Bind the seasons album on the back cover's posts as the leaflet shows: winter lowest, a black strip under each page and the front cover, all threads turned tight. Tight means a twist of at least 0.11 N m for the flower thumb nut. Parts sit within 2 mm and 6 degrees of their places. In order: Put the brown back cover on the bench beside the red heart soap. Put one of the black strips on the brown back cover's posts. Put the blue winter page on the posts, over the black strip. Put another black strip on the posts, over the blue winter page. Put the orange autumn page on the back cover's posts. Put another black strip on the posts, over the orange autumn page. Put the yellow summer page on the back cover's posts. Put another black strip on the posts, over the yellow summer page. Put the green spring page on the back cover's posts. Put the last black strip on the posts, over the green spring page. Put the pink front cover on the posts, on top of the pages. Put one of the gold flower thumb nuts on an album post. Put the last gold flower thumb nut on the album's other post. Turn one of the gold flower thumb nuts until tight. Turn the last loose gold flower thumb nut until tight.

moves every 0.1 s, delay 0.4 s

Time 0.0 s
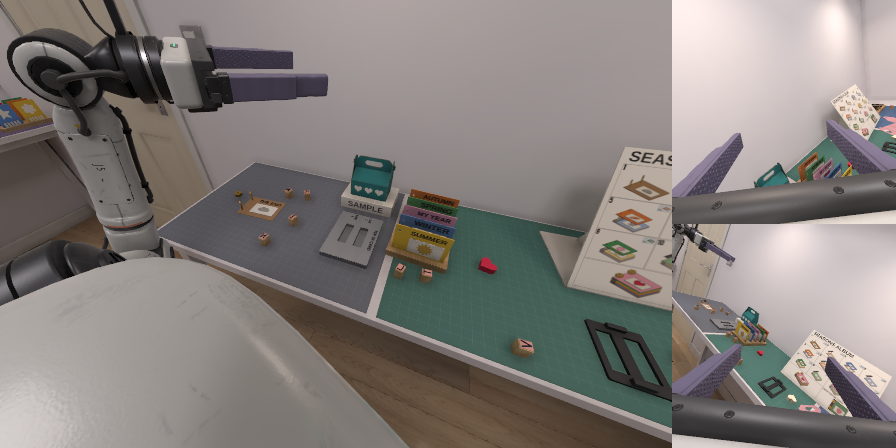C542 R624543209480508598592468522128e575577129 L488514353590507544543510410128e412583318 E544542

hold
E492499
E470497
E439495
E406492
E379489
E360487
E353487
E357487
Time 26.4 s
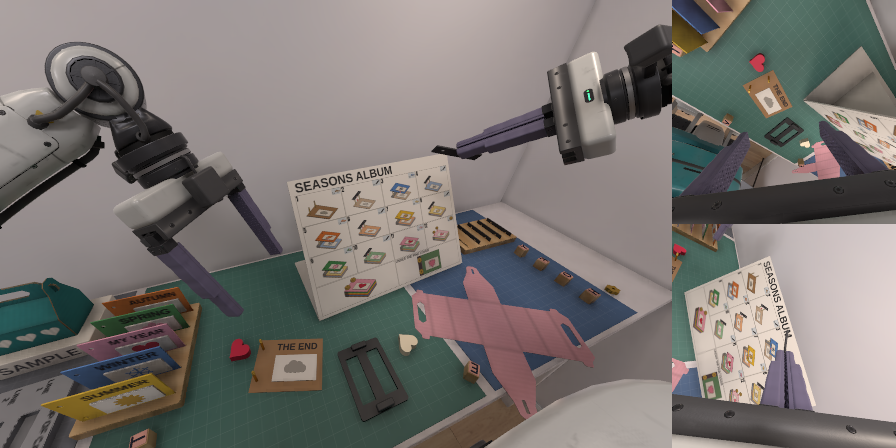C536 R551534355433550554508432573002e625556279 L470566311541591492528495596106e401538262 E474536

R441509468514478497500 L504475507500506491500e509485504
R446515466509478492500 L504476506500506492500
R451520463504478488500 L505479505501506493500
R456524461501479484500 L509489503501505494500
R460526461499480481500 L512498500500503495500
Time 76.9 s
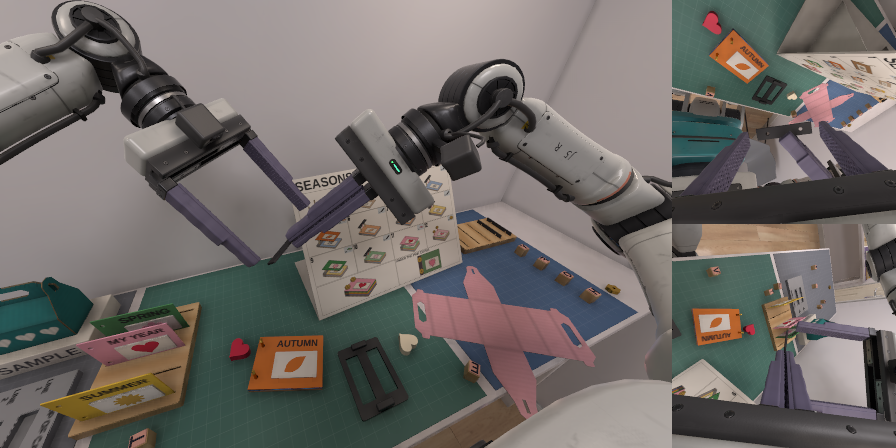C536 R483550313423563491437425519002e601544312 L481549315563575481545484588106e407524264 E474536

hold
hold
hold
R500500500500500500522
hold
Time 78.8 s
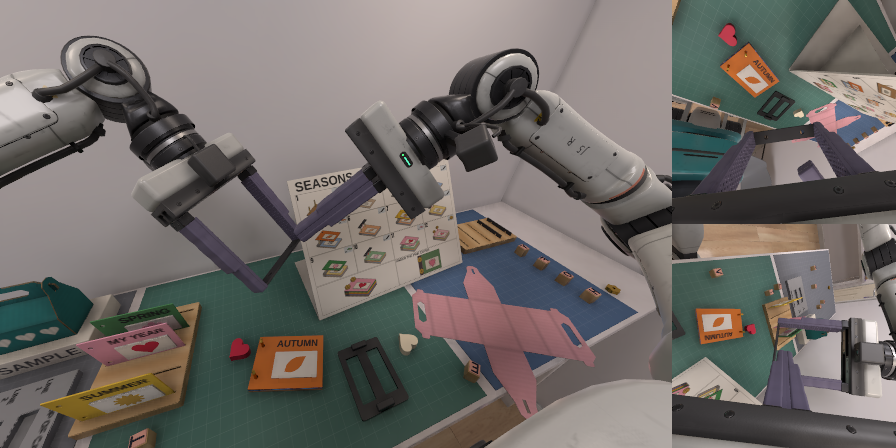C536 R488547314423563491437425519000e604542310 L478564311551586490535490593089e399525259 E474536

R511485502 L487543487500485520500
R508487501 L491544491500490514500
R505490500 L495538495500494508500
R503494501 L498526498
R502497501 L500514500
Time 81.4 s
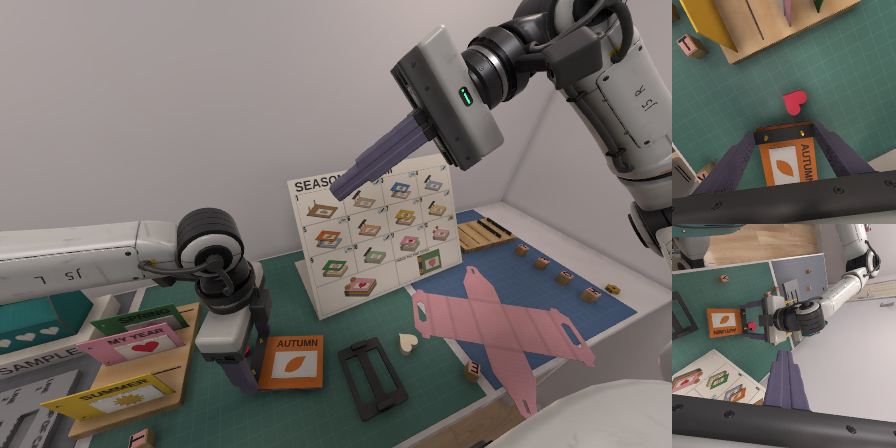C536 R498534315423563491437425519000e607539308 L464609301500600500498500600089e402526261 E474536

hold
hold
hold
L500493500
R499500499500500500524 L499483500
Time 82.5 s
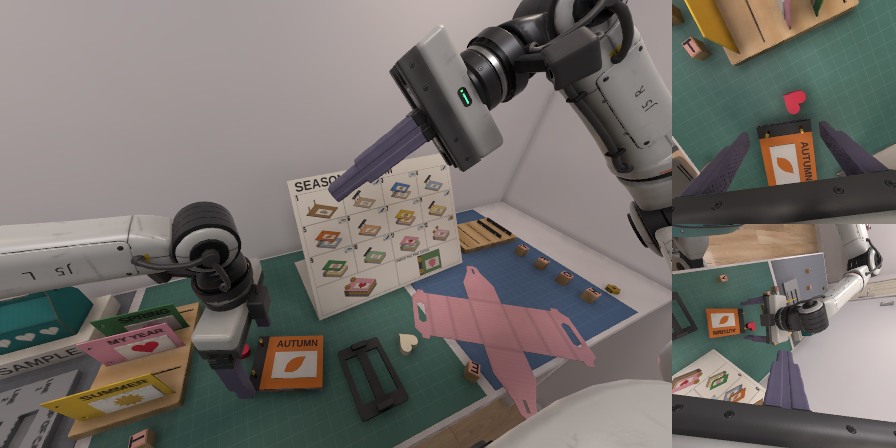C536 R497534315423563492437425520000e606539308 L463604300500600501499499600106e401523259 E474536

R453518483496528498500 L474453486511502501500
R451521482493527498500 L474452486512503501500
R452523482489522497500e419472515 L473452485512503501500
R454525482485517496500 L473452485512503501500
R456527482481513495500 L474451486512503502500
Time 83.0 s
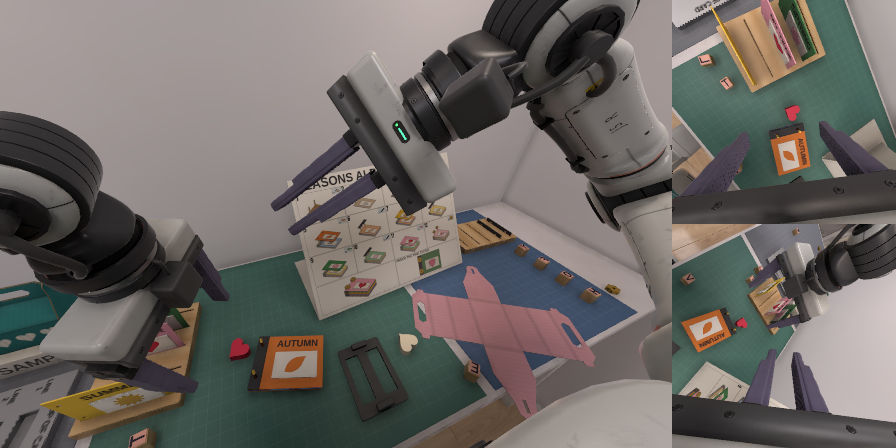C536 R481540309427566517445428542024e592533318 L451578294499598521503479598106e387510240 E474536

R456529482478510496500 L474451485512503502500
R456530482476507496500 L474451485512502501500
R456531481475505497500 L474451485512502501500
R456531481475505497500 L475453486512503501500
R457530482475505497500 L477456487511503501500
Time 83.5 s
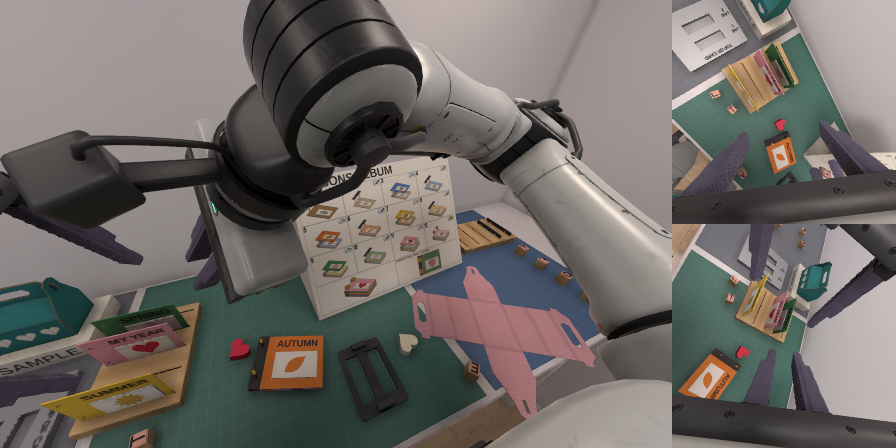C536 R455553299441577527462445574024e552522326 L437551286500590544509456589106e377507214 E474536

R465534486479504498500 L483467490508502501500e500504478
R475538491485503499500 L489479494505501501500e501501486
R487531495492502500500 L496489498503500500500e500502494
R495521499
R499510500499500501500 L500500500
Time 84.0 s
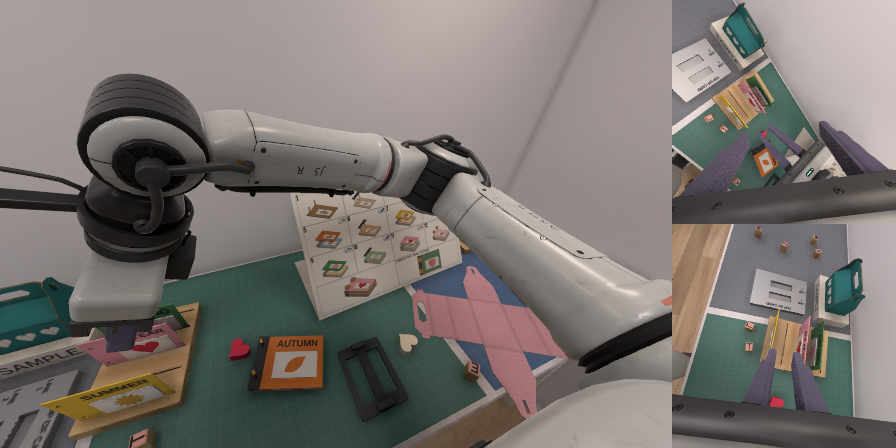C536 R431570289449586496469486594024e530534324 L423525278501577564514437576106e373513195 E474536

R501504501
hold
hold
R500505500
R501512500
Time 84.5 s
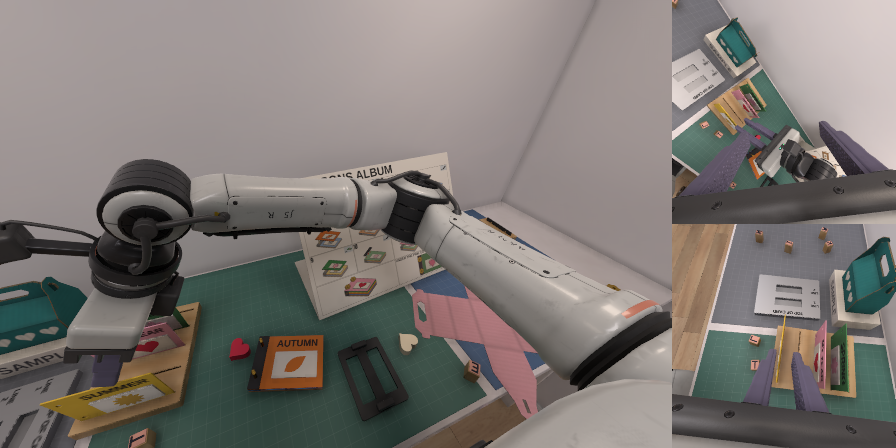C536 R424583286450585485471500596024e526544322 L420518276501574567515433573106e373513191 E474536

R501518499
R501519500500500499500
R501516500
R500511500
R500505500
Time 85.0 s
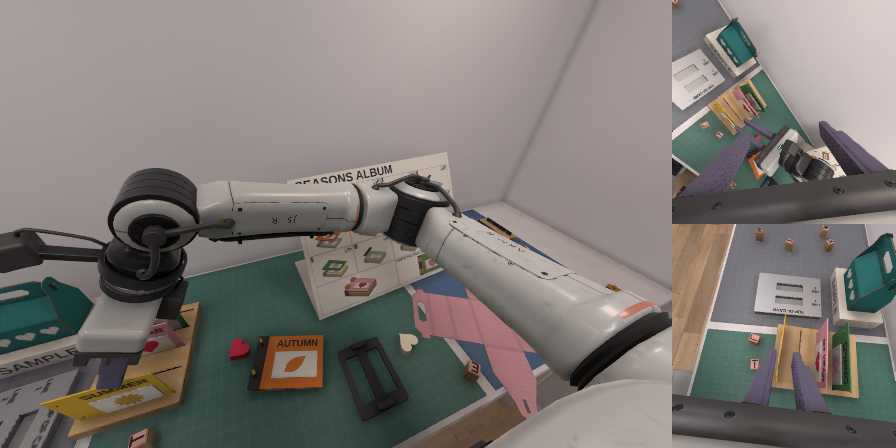C536 R424586286449585485471500596024e527546322 L420519276501574567515433573106e373513191 E474536

hold
hold
R500500500500500500476
hold
hold
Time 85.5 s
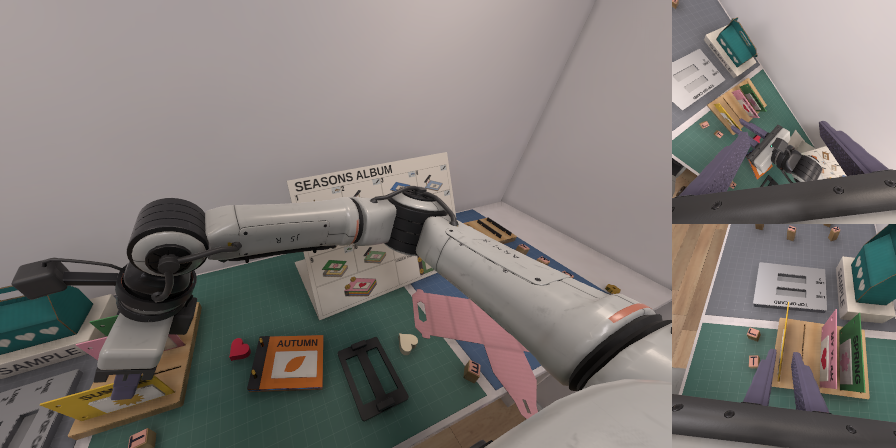C536 R424593286450585485471500596024e527549322 L420519276501574567515433573106e373513191 E474536

hold
hold
hold
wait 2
R500492500 L501494502500500501500
R500482500 L503485505499500501500
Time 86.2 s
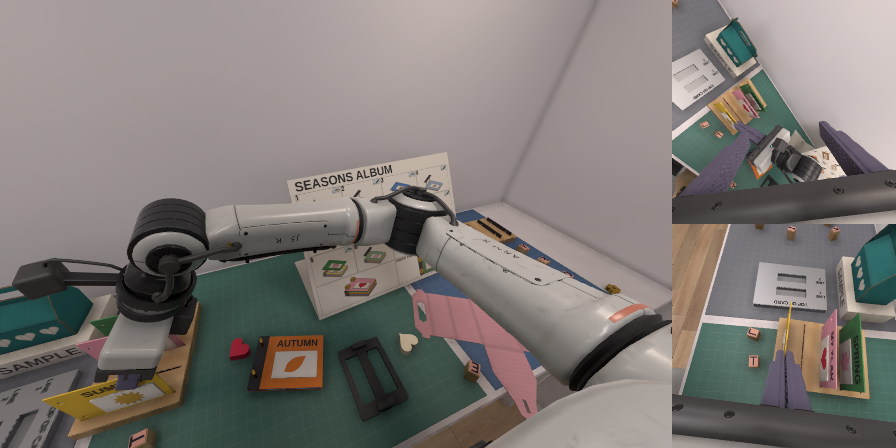C536 R424593286450585485471500596001e527549322 L420519276501574567515433573106e373513191 E474536

R500468501 L506472510498499502500
R501457501499500500500 L510462515498499504500
R504449503497501500500 L516460522498499505500
R510448506494502500500 L521467528498499504500
R524461517486506500500 L526495532
R537476526479509501500 L529525532501500501500
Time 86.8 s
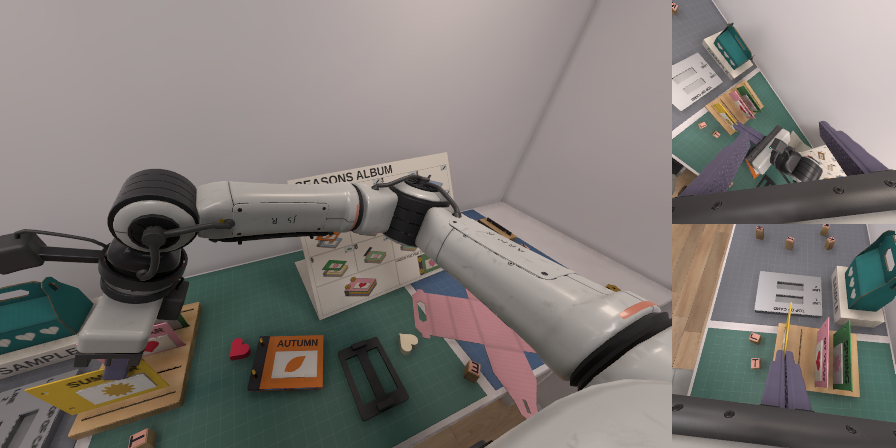C536 R424583286450585485471500596001e526545322 L422510279499575566516435574106e375507196 E474536

R543485531475510501500 L525543526502501500500e498506513
R545487532473511500500 L519549517502501498500e492512506
R545488532473511500500 L514551511502501497500e490516504
R544488532474510500500 L512553509502501497500
R540488530476509500500 L512553509501500497500
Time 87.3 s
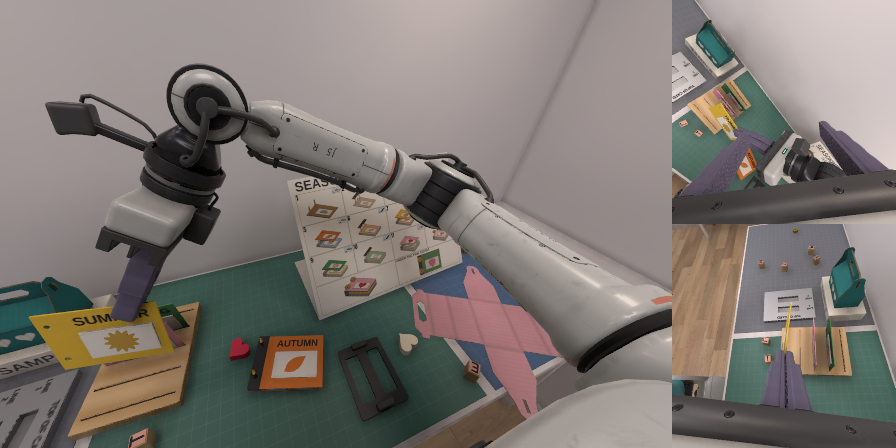C536 R439561296446577467483528594001e542543327 L436510296495576564519437576106e385494214 E474536

R534489527479509500500 L512552509501500497500
R525493519485506500500 L510548513501501497500
R515496511491503500500 L507541517
R506499505496502499500 L503529516
L501517512e501503508
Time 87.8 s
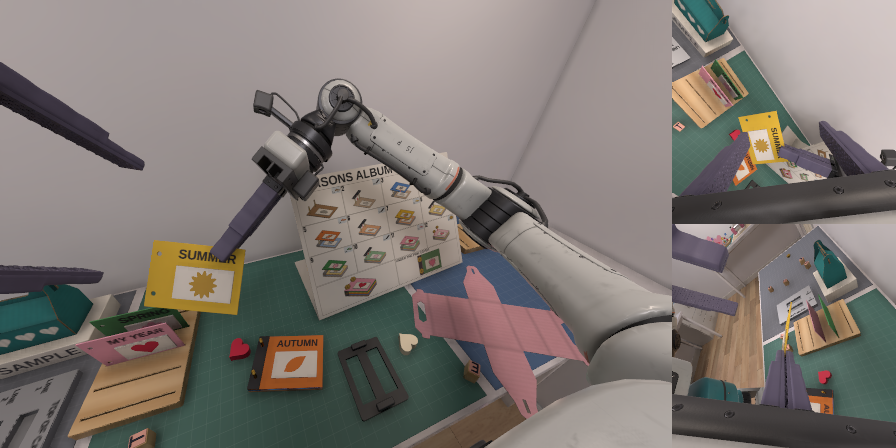C536 R460555311438558448497565576001e562551327 L442535301499574567516434574106e381501217 E474536

R500500500 L500507506
hold
hold
L500505504
L501510509
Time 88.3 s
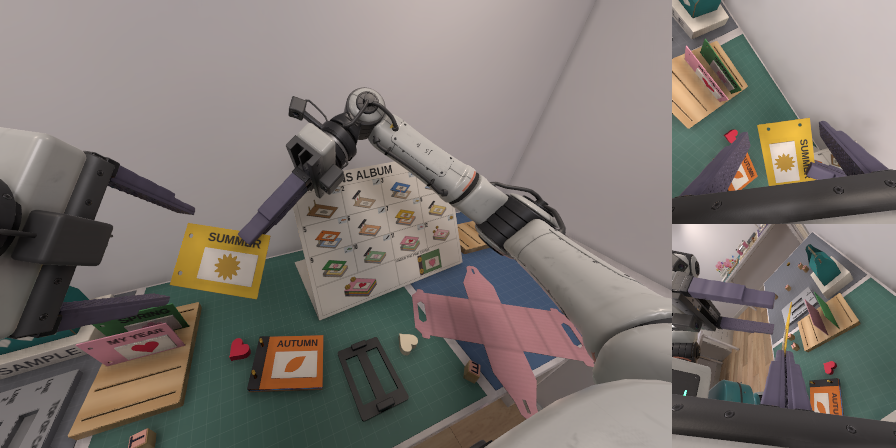C536 R466553316435552444501574567001e569554325 L445552308501574567516433573106e380508225 E474536

L501512511
L501510510
L501506506
hold
L500500500
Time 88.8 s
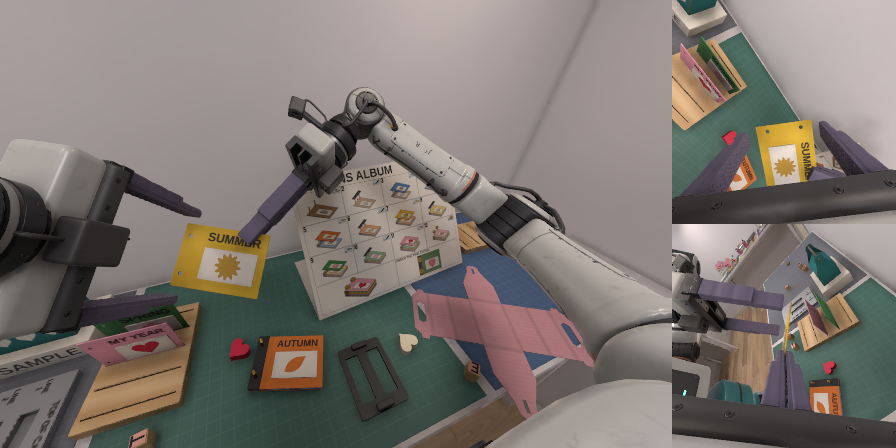C536 R466553316435552444502574568001e569554325 L446555311501574567516433573106e380509226 E474536

L500500500500500500478
hold
L500501501
hold
L500500500
hold
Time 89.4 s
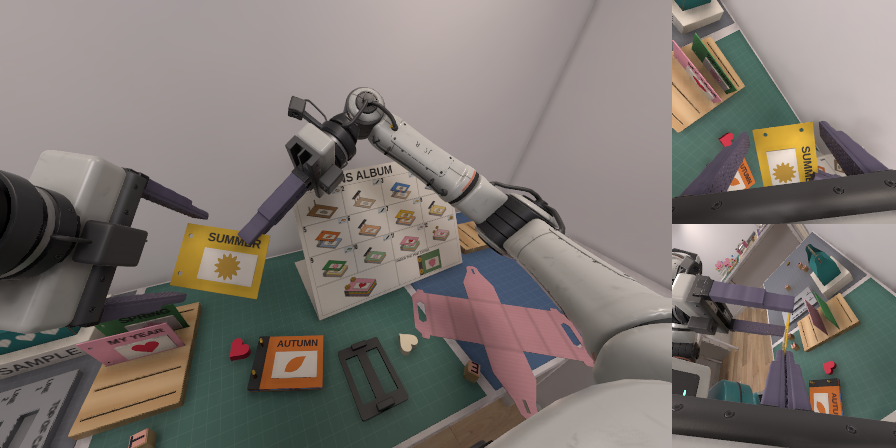C536 R466553316435552444502574568001e569554325 L446557313501574567516433573106e381510229 E474536

hold
hold
R500500500499500500523
hold
hold
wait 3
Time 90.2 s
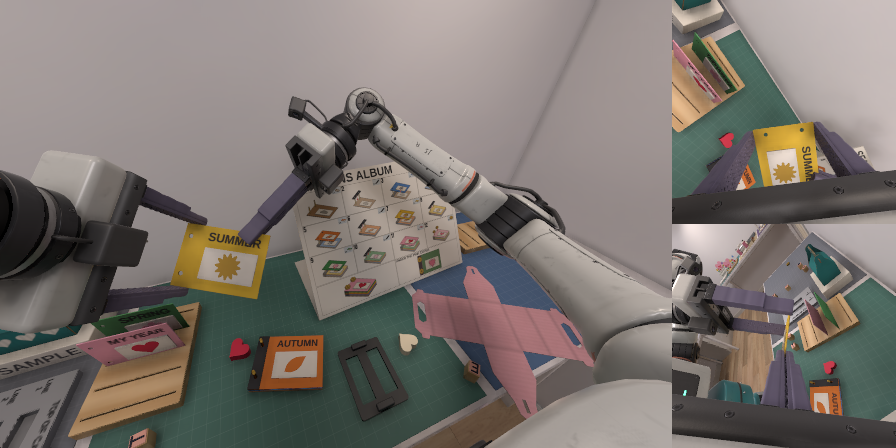C536 R466553316435552444502574567004e569554325 L446557313501574567516434573090e381510229 E474536

R503498502
R508494507 L499501499
R519490514501500500500 L497503498
R533489521502501499500 L496505496
R547493525503503499500 L498507495498500500500
R556500525504505498500 L502509495496499500500
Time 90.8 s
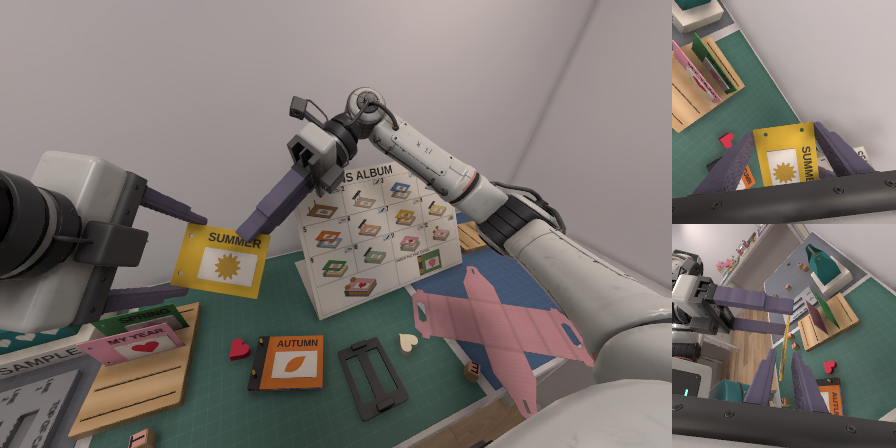C536 R467552317435552444502574567024e570553325 L446558313501574567516433573090e381510229 E474536

R561505524504506497500 L506511496494498500500
R561506525504506497500 L508513496492498500500
R561507525505505497500 L510515496491498499500
R561507524505505496500 L511517496491498499500
R561506524504506496500 L512518495490498499500
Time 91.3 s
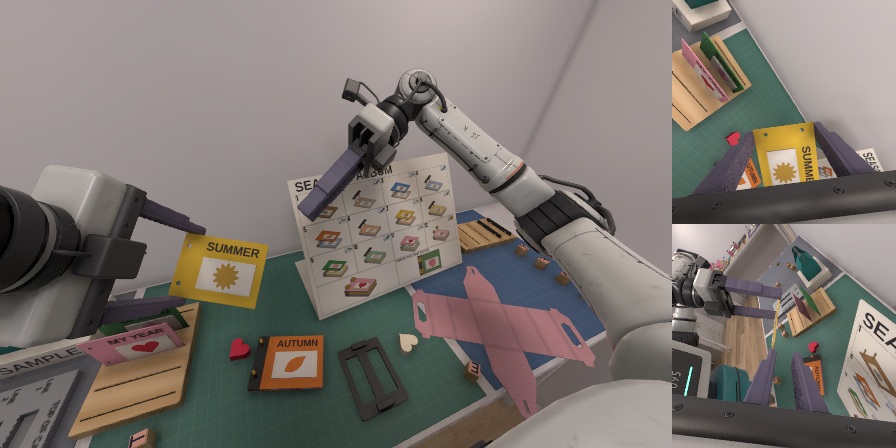C536 R490550328433556451507571570024e582551322 L445561311500577564515436576090e380511228 E474536

R561506525504506497500 L513518495489498499500e514497519
R561507525505506497500 L514519495488497499500
R561508525505506496500 L514519495489497499500
R561510527506508495500 L513519494489497499500
R559512529506510494500 L513518494489497499500
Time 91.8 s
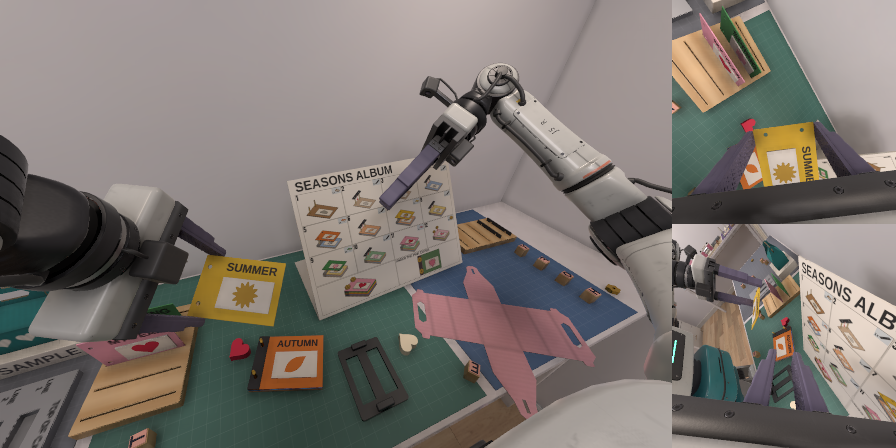C536 R524553342432563464519564574024e602548311 L451570309499587550511451586090e385511237 E474536

R557516529507512492500 L514518494489498499500
R553519531508513492500 L514519494488498499500
R550522532508515491500 L514518494488497499500
R549524533508517490500 L514518495489497499500
R549526534509519489500 L512518495490498499500
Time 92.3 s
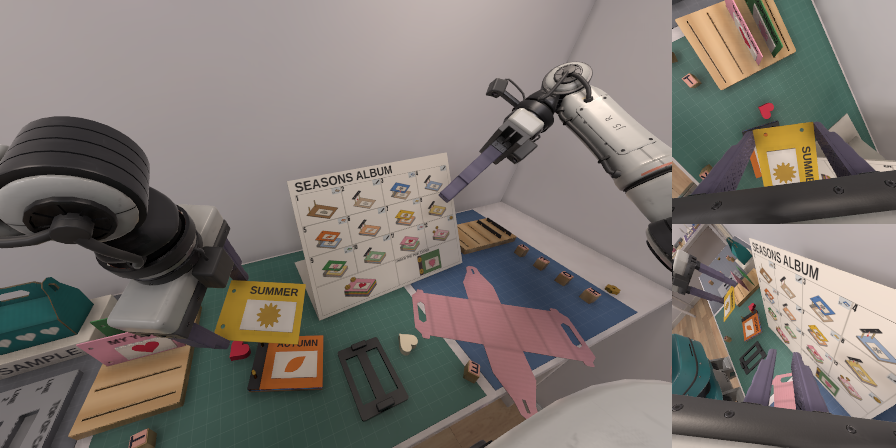C536 R557559356433571481536554576024e612544303 L459580305498596530505471595090e393511248 E474536

R548527534509519489500 L511519495491498499500
R548527534509519489500 L510520496493498499500
R549527535510520489500 L507521497494498499500
R549526535510520489500 L505519498496499499500
R549525534510520489500 L503517499
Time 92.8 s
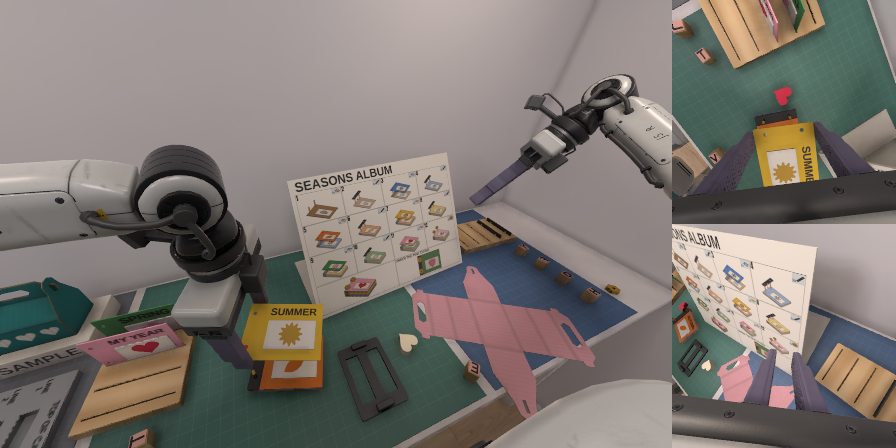C536 R585571374445583512566534567024e617542296 L466591302499600508500492600090e401516258 E474536

R545529530509518490500 L502514500499500500500
R537535524507515492500 L500511500
R523535517505510495500 L500508500
R509528508503505498500 L500505500
R502517502 L500502500
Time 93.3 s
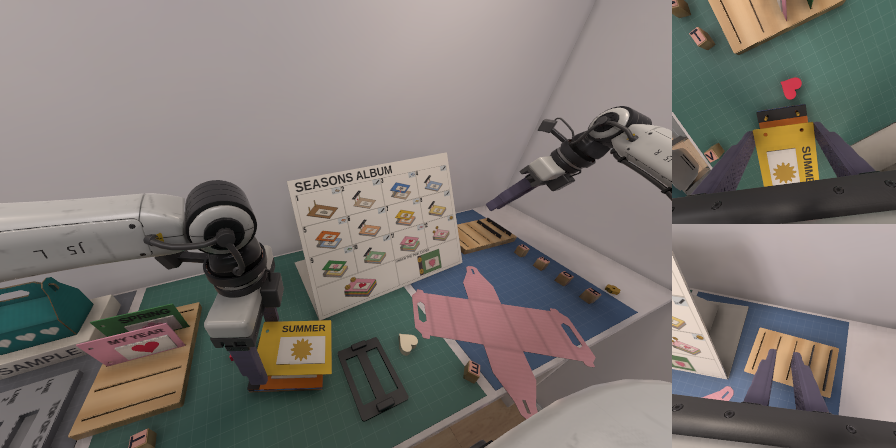C536 R612586392473587542590508542024e621540290 L469601301500600500498500600090e405522262 E474536

R500507500
hold
L500500500
hold
R499503501 L497501500
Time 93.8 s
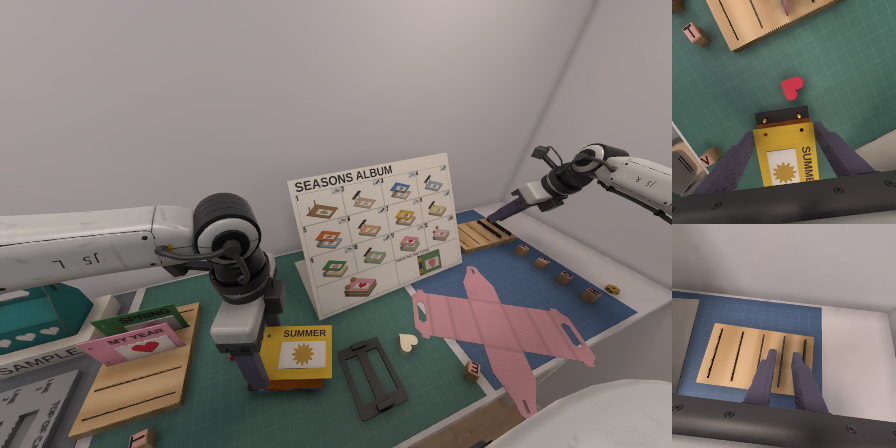C536 R621600397484585550595501531024e622541289 L469604301500600500498500600090e405524263 E474536

R499508501 L493502500
R498513500 L490503500
R498517500 L491504499
R499517501 L493505499
R500513500 L497505500
R500507500 L499505500
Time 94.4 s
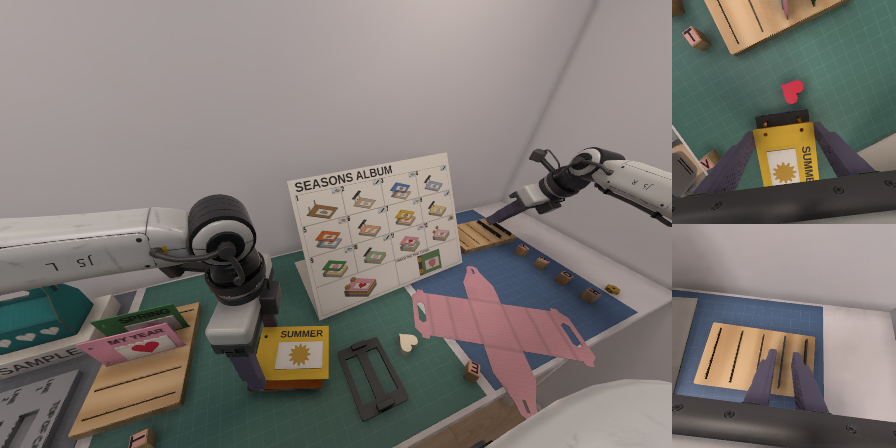C536 R620602397484585550595501531024e622541289 L467605301500600500498500600090e404525263 E474536

L500504500
R500501500
L501501500
hold
L500500500
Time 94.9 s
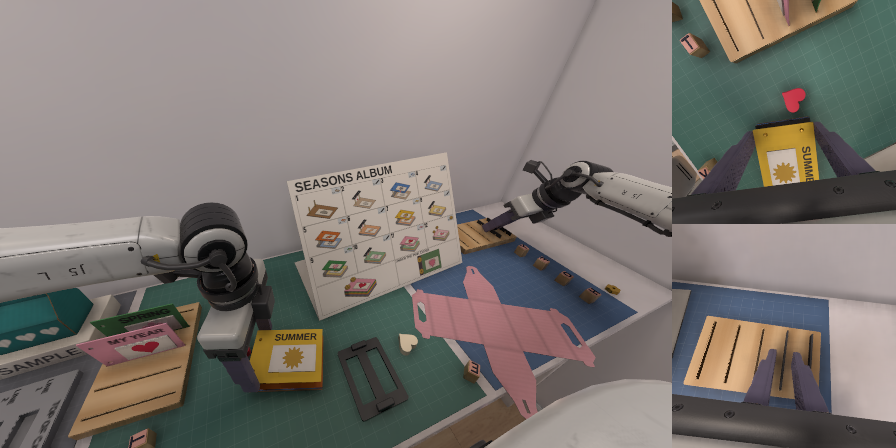C536 R620609398483585550595501531024e621543290 L465608301500600500498500600090e402526261 E474536

hold
R500500500500500499476 L500501500
L500504500
L500506500
L500506500500499501500
L500505500
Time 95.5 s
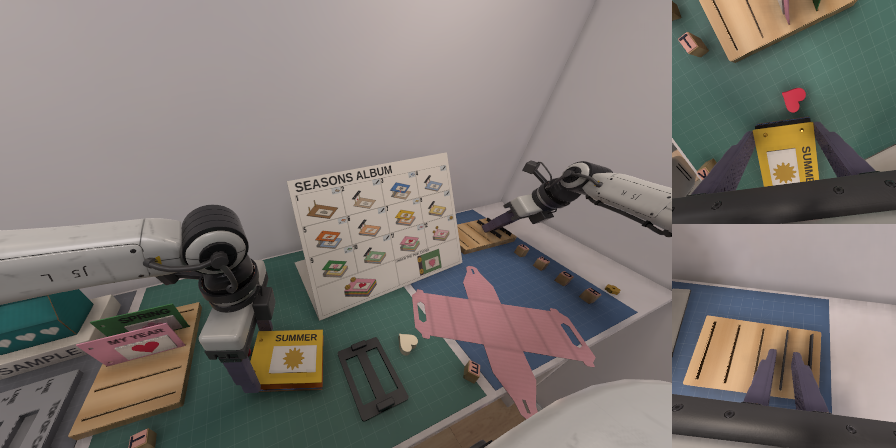C536 R620609398484585550595500531024e621543290 L465608301500600500498500600090e402526262 E474536

L500504500500500500500
L500502500500500500516
L499500500500500500500
hold
L500500500
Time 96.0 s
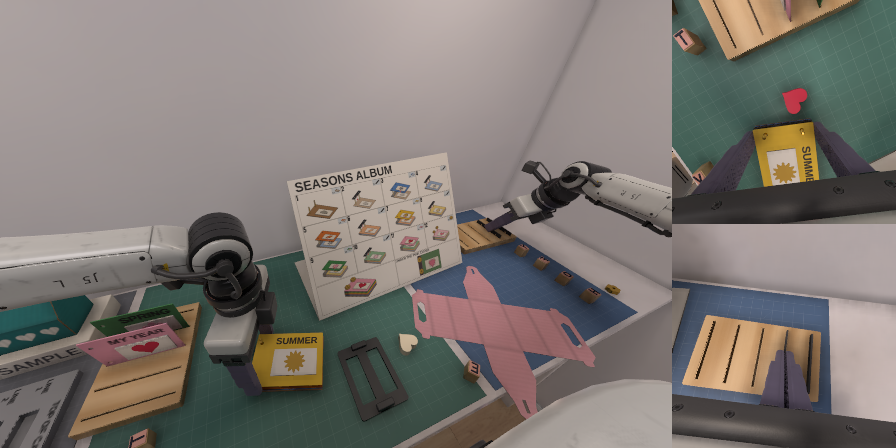C536 R620609398484585550595500531002e621543290 L465611301499600500497500600090e403528262 E474536

hold
hold
hold
hold
R500491500 L500498500
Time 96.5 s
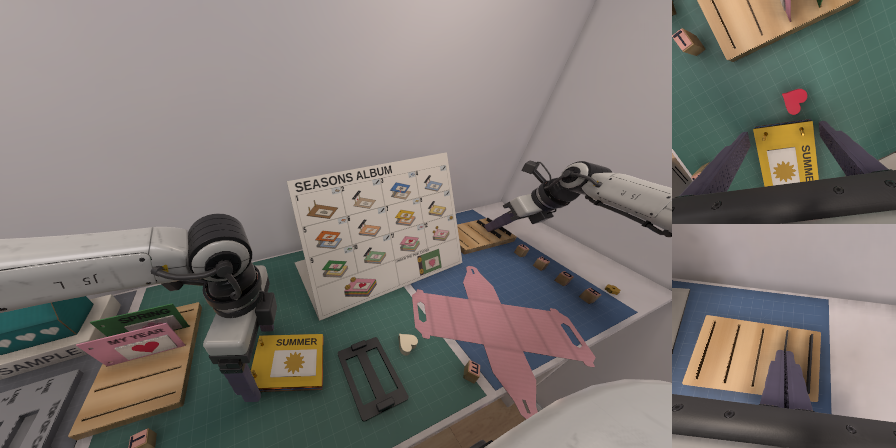C536 R620609398484585550595500531002e621543290 L465611301499600500498500600106e403528262 E474536

R499481500 L500495500
R498467499500499500500 L500491500
R494457496500497499500 L500487500
R482450489500490496500 L500482500500501499500
R470447482500484493500 L500478501
R464446479499481492500 L501475503500503496500
R463447478499480492500 L503473506500505493500
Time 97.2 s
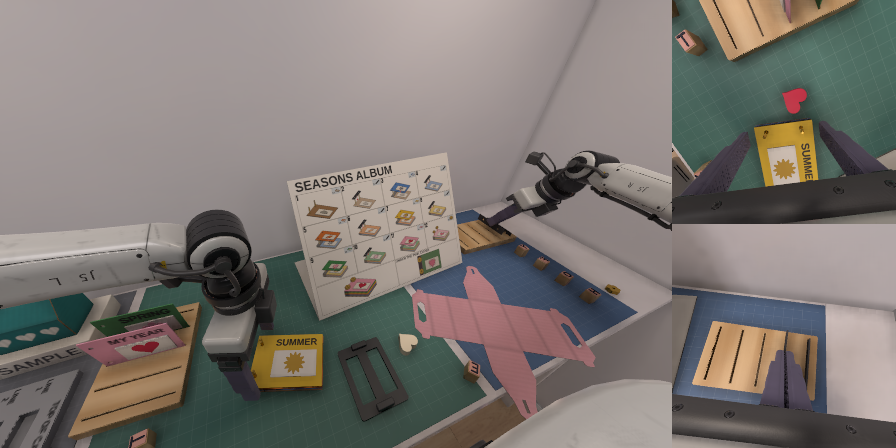C536 R619601397484585550595500531002e622541289 L465609301499600500498500600106e403527262 E474536

R462449478499479492500 L503472508500506491500
R461450477500479492500e489505519 L504472508500507491500
R457453476501478492500e488501519 L504472508500507490500e497498497
R453457475503476493500e489499517 L504472508500507490500e495498495
R447465473507474495500e494499508 L504472508500507490500
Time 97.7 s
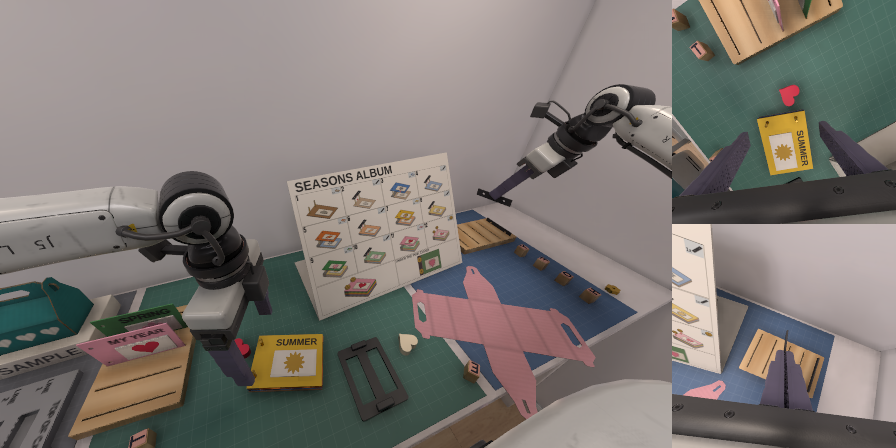C536 R602569387482588544580487559002e622539289 L465595303507600500503500600106e400523259 E474536

R442475471510473498500 L504471508500507490500
R438486470513471500500 L504471508500507490500
R435494469515470502500 L504471508500507490500
R434498468515470503500 L504472508500507490500
R434499467515470503500 L505472508500507490500
